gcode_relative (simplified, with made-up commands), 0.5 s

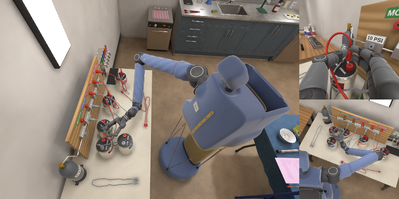R 777 -176 287, 88 48 -5, 48 -88 4, 9, tips 0 -16 176, 15 13 178, -15 17 178. Base. Camera 657 349 1460, -21 -53 -82, -95 29 6

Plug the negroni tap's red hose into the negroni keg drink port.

G91 G1 X15.4 Y8.7 Z-12.0 A1.1 B-3.2 C-0.1 S0.0
